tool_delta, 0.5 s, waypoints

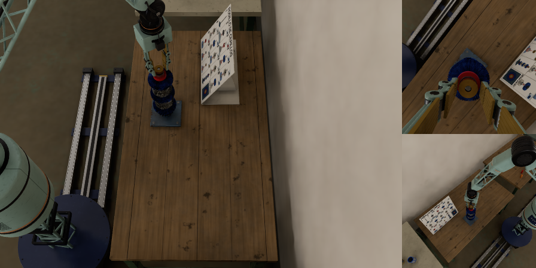R -189 1337 1031, 0 100 0, 86 0 51, 48. Base. Camera 1712, -1 88 47, 100 1 0

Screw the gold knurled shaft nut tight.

R500500500500500418500
